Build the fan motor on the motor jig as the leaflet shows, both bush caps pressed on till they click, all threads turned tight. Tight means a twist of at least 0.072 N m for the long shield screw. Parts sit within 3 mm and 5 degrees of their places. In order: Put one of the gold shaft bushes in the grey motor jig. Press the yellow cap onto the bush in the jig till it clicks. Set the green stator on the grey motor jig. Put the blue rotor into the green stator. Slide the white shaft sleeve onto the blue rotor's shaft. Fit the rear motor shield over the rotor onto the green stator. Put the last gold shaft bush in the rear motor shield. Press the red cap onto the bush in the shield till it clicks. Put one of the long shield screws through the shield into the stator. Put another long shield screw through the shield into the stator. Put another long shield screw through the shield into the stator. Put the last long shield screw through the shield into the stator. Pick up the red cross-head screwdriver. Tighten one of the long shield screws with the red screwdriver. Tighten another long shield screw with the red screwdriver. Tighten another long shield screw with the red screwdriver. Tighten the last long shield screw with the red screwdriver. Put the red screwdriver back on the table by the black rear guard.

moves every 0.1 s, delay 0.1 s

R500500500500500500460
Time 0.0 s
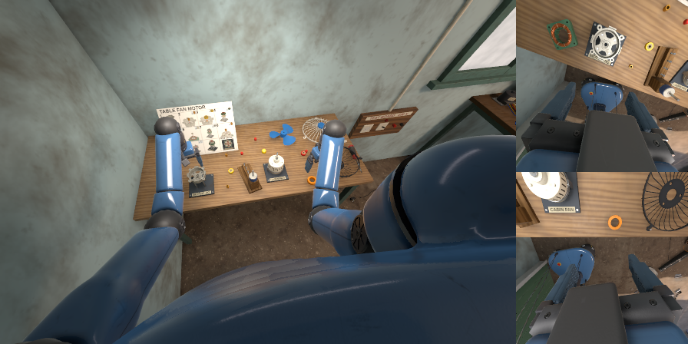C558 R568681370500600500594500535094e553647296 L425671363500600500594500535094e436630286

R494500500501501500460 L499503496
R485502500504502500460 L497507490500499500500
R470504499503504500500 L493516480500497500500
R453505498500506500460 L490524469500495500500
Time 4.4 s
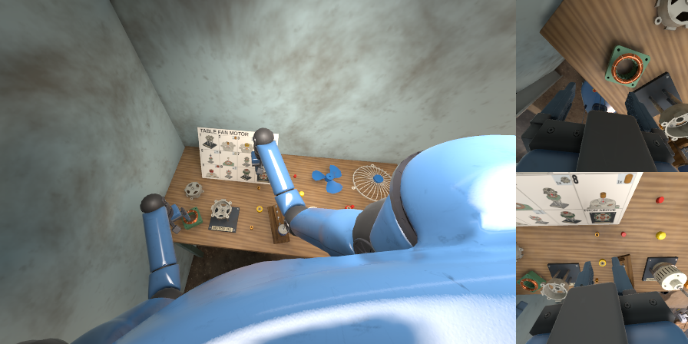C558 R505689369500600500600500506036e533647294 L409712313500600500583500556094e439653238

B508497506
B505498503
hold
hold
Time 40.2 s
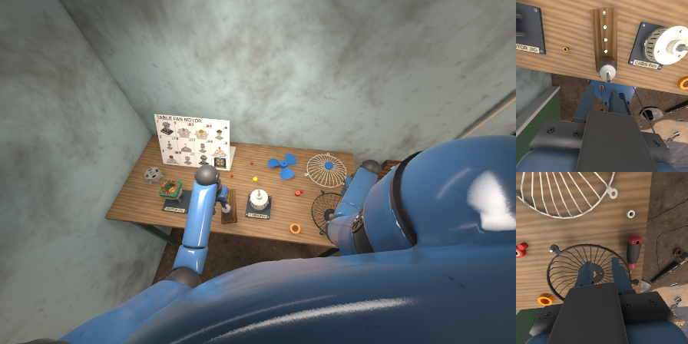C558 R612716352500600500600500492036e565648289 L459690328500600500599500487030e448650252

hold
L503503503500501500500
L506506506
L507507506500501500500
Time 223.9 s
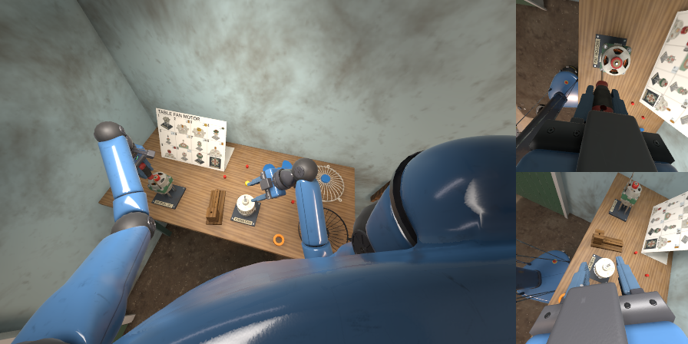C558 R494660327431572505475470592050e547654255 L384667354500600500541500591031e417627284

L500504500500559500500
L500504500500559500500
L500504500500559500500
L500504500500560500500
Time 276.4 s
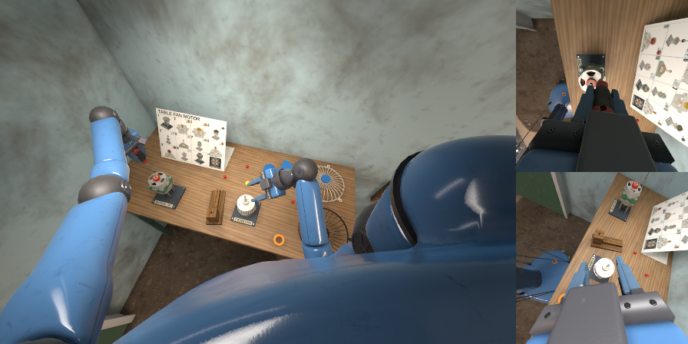C558 R494660327431572505475470592050e548654255 L372666373497600505533496594031e409603298

L500499500502443497500
L500499500502443497500
L500499500501442497500
L500500500501446497500
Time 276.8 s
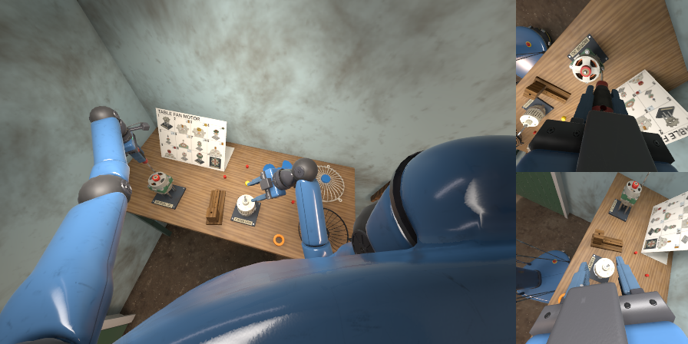C558 R494660327431572505475470592050e547654254 L372666373498600505448494585031e409603298

L500503500501467499500
L500506500501493500500
L500504500500523501500
L500503500499547502500
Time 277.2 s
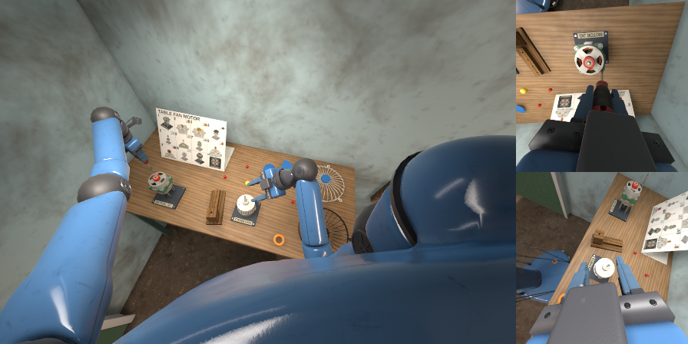C558 R494660327431572505475470592050e547654255 L372667373497600505414495550031e409602299

L500503500498557503500
L500503500498559503500
L500503500498559503500
L500503500499559503500
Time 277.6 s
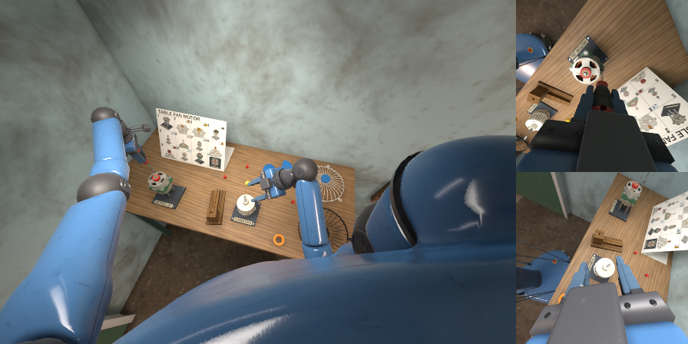C558 R494660327431572505475470592050e547654255 L372667374497600505464494593031e409602299

L500503499499560503500
L499503500499559503500
L499503500498559503500
L500503500498559503500
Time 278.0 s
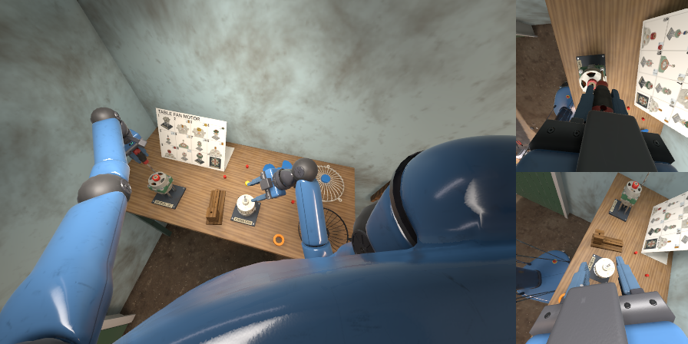C558 R494660327431572505475470592050e547654255 L372667374498600505560497580031e408602299

L500503500499559503500
L500503500499560503500
L500503500499559503500
L500503500499559503500
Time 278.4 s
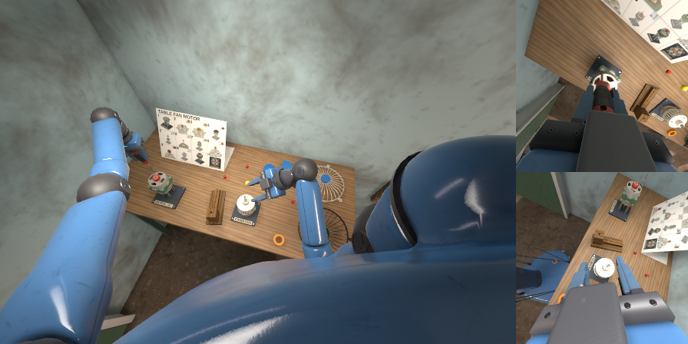C558 R494660327431572505475470592050e547654255 L372667373498600505599501515031e408602299

L500503500499559503500
L500503501499559503500
L500503501499560503500
L500503501499559503500
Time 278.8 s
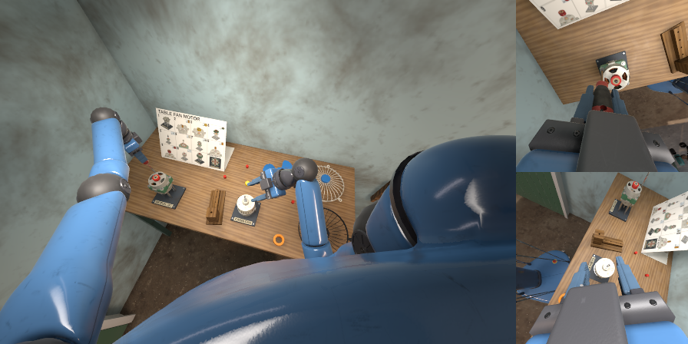C558 R494660327431572505475470592050e547654255 L372667373498600505565505424031e408602299

L500503501499559503500
L500503500499560503500
L500503500499559503500
L500503500499555503500
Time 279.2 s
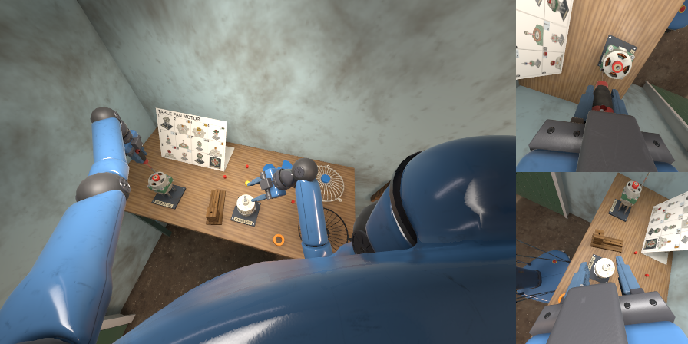C558 R494660327431572505475470592050e547654255 L372667373498600505492505400031e408602299

L500503500499534502500
L500503500500513500500
L500503500500503500500
hold
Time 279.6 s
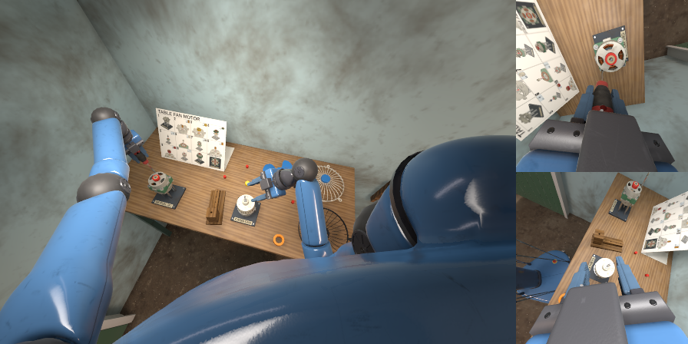C558 R494660327431572505475470592050e547654255 L372667373497600505435502424031e408602299

hold
L500500500500498500500
L500497500500492499500
L500496500501473498500
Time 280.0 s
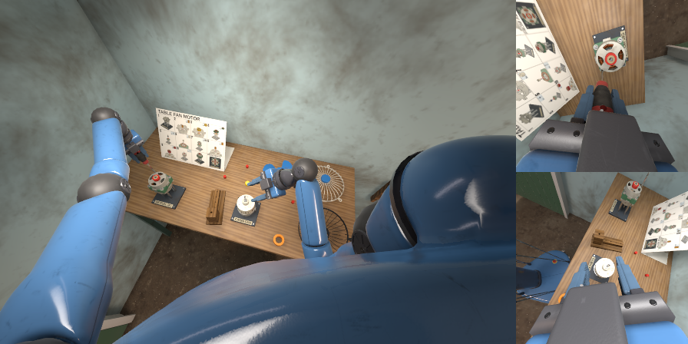C558 R494660327431572505475470592050e547654255 L372667373497600505435502424031e409602299

L500497500502453498500
L500499499502445497500
L501499499501443497500
L501500500501442497500
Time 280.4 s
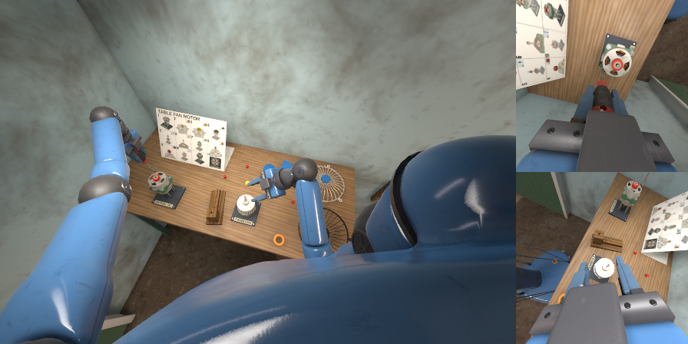C558 R494660327431572505475470592050e548654255 L372666373498600506491505401031e409603298

L500500501501443497500
L500499500501443497500
L500499499502442497500
L500500499502442497500
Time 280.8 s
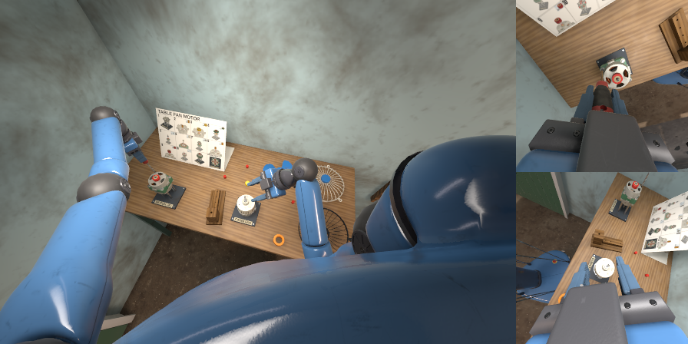C558 R494660327431572505475470592050e547654255 L372666373498600505563505423031e409602299

L500499500501442497500
L500499500501443497500
L500499500502442497500
L500499499502442497500
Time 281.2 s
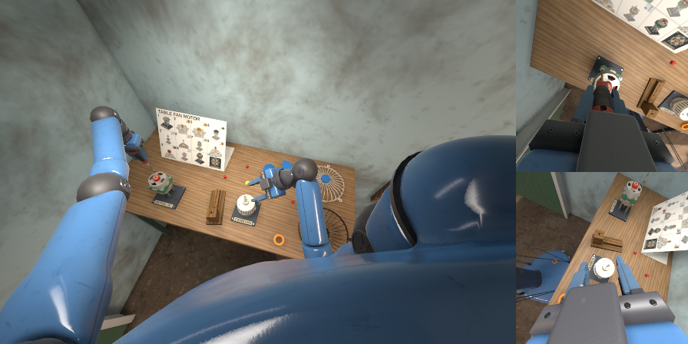C558 R494660327431572505475470592050e547654255 L372666373497600505599502512031e409602299

L500499500501442497500
L500499500501442497500
L501499500502443497500
L501500499502443497500
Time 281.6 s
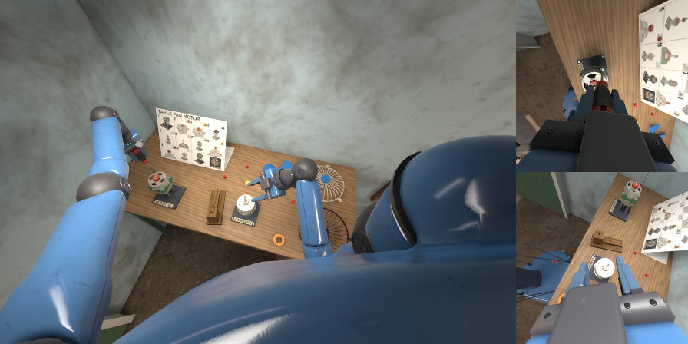C558 R494660327431572505475470592050e548654255 L372666373498600505553497585031e409602299

L500500499502443497500
L500499500502442497500
L500499500501442497500
L500499500501442497500
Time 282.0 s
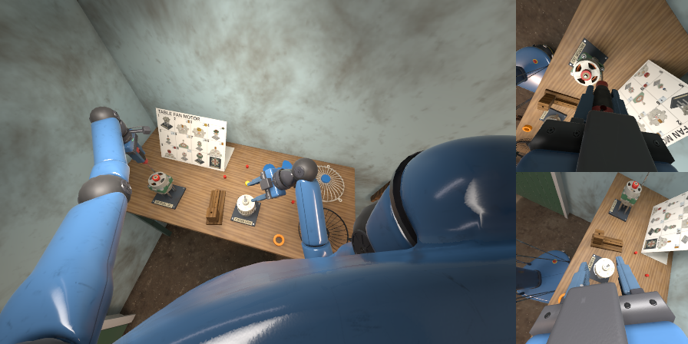C558 R494660327431572505475470592050e547654255 L372666373498600505468494595031e409603298

L500500500502446497500
L500503500501467498500
L500505500500493500500
L500504500500523502500
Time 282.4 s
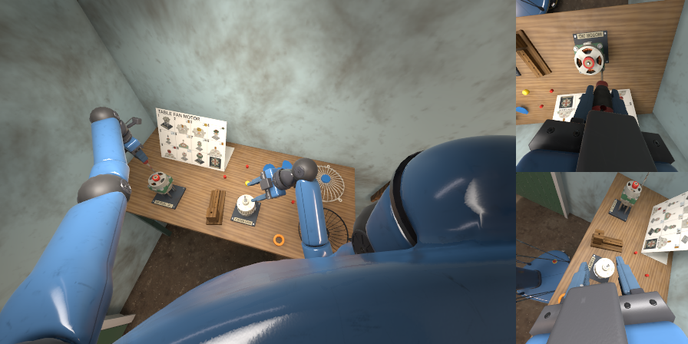C558 R494660327431572505475470592050e547654255 L372667373498600505413496549031e409602299

L500504500499547503500
L500504500498557503500
L499504500498559503500
L499504500498560503500
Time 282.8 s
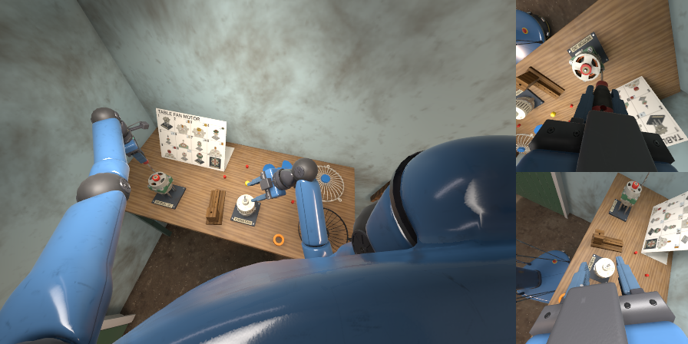C558 R494660328431572505475470592050e547654255 L372667374497600505444494583031e408602299

L499504500499559503500
L500504500499559503500
L500504500499560504500
L500504500499559504500
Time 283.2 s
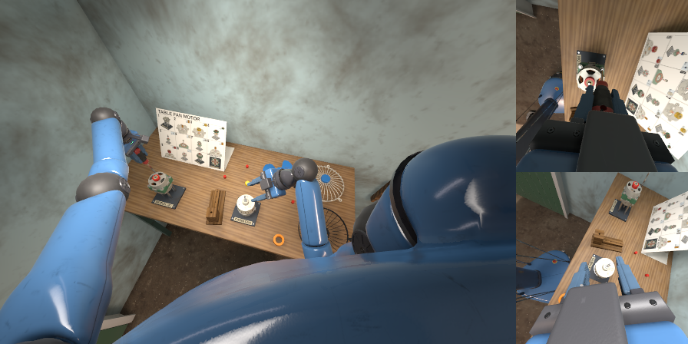C558 R494660327431572505475470592050e547654255 L372667374498600505530496595031e408602299

L499504500499559503500
L499504501498559503500
L499504501499559504500
L500504500499560504500
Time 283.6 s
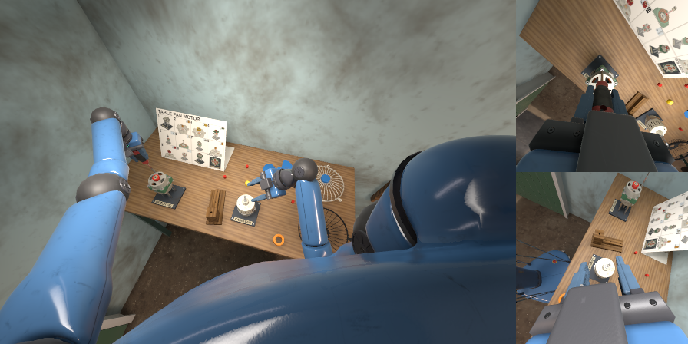C558 R494660327431572505475470592050e547654255 L372667373498600505593500536031e408601299

L500504500499559503500
L499504501499559503500
L499504501499560503500
L500504501499559503500
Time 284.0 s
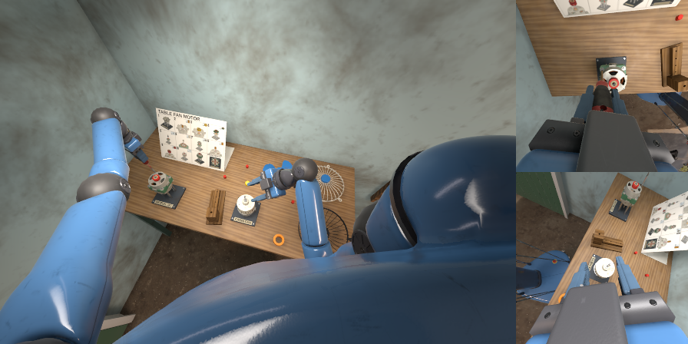C558 R494660328431572505475470592050e547654255 L372667373498600505580505441031e408602299

L500504501499559503500
L500504501499560503500
L500504500499559503500
L500504500499559503500
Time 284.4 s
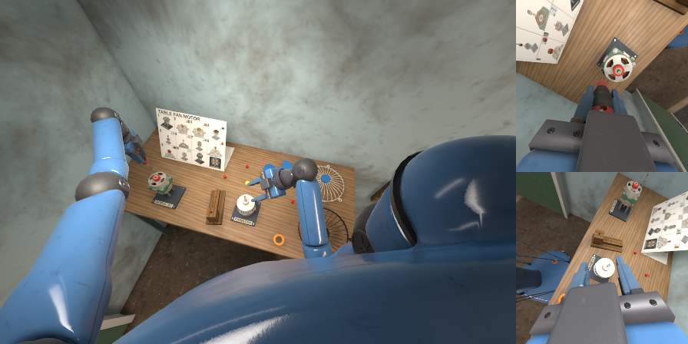C558 R494660327431572505475470592050e547654255 L372667374498600505503505400031e408601300

L500504500499556503500
L500504500500535502500
hold
hold
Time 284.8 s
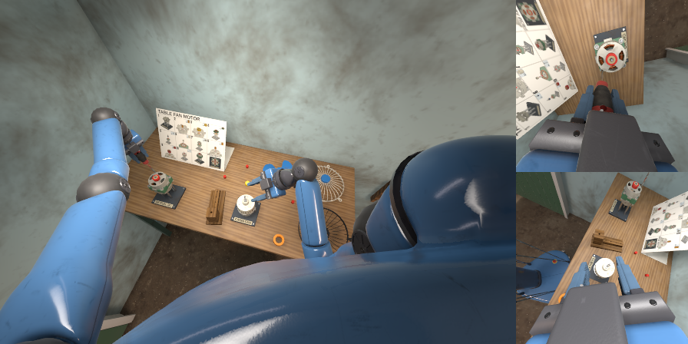C558 R494660327431572505475470592050e547654255 L372667373497600505438502422031e408602299

L500504501500501500500
hold
hold
L500500500500498500500
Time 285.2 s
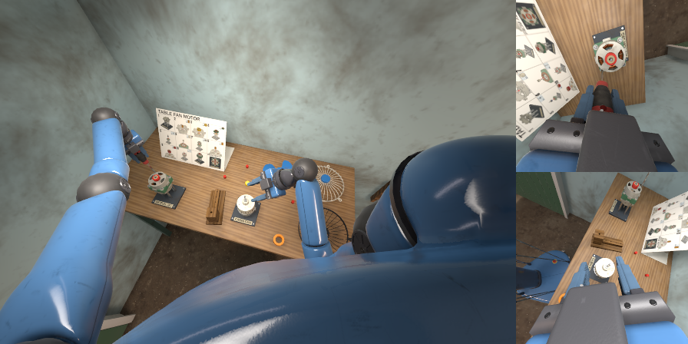C558 R494660328431572505475470592050e547654255 L372667374497600505434502425031e408602299

L500497500500492499500
L500497500501473498500
L500498500502453497500
L500499499502445497500
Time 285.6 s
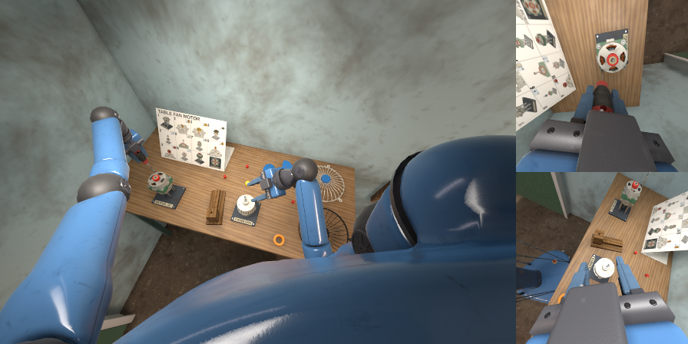C558 R494660327431573505475470592050e548654254 L372667373498600505451503413031e409602298

L500498500502443497500
L501499500501442497500
L500500500501443497500
L500500500501443497500
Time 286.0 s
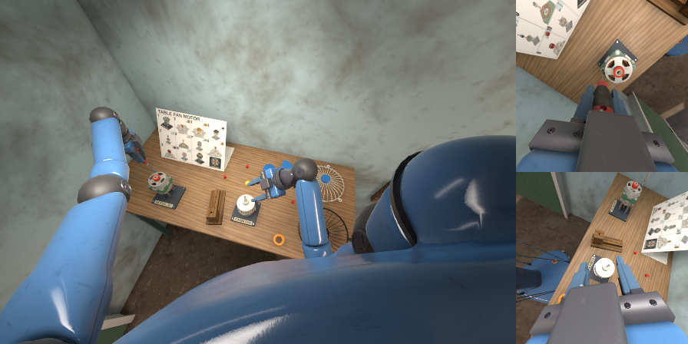C558 R494660327431572505475470592050e547654255 L372666373498600506524506403031e409603299

L500500500501442497500
L500499500501442497500
L500499500502442497500
L500499499502442497500
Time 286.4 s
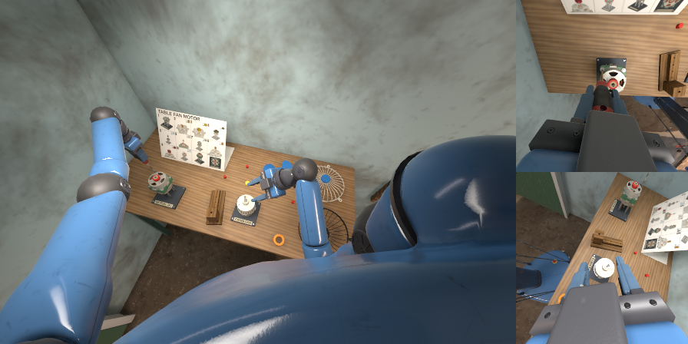C558 R494660327431572505475470592050e547654254 L372667373498600505591504458031e409602299

L500500499501443497500
L500500500501443497500
L501499500502442497500
L501499500502442497500
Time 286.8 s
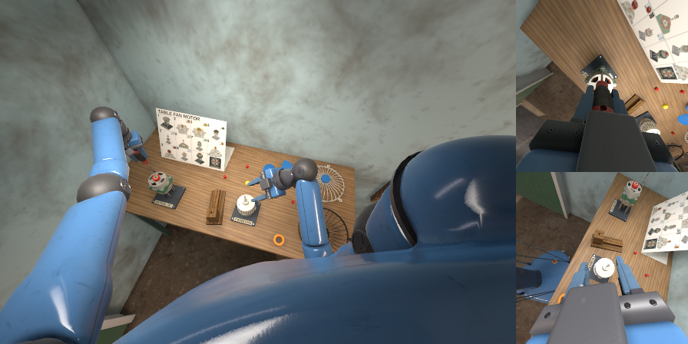C558 R494660327431572505475470592050e547654255 L372667373498600505585499553031e409602299

L500499500501442497500
L500499500501443497500
L500499500502443497500
L500500499502442497500
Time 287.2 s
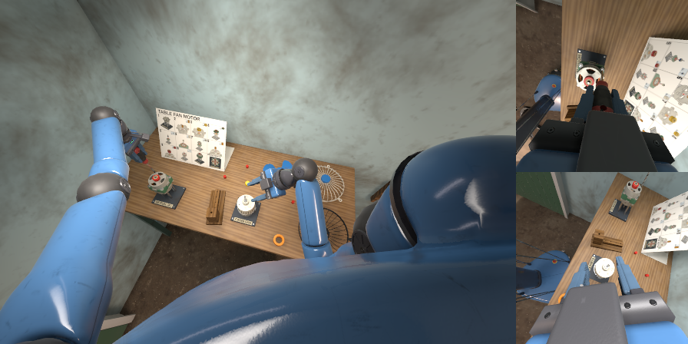C558 R494660327431572505475470592050e547654255 L372666373497600505512496599031e409602299

L500500499502442497500
L500499500502442497500
L500500500501446497500
L500503500501467498500
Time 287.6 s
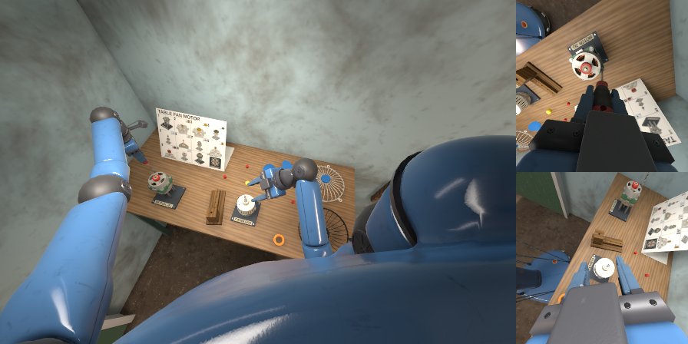C558 R494660327431572505475470592050e547654255 L372666373498600506430494572031e409603298

L500505500500493500500
L500505500499523502500
L500504500499547503500
L500504500499557503500
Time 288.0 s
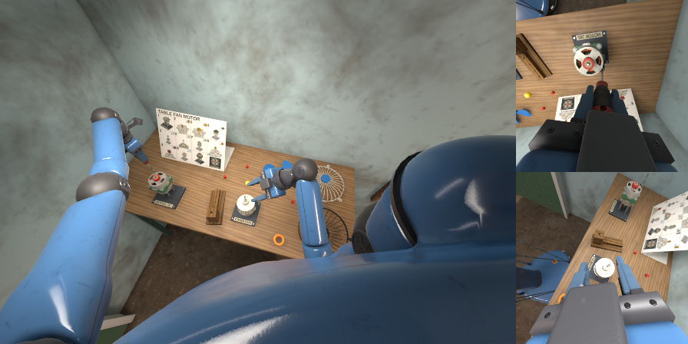C558 R494660328431572505475470592050e547654255 L372667374497600505421495561031e408601299

L499504500498559503500
L499504500498559503500
L499504500499559503500
L500504500499559503500
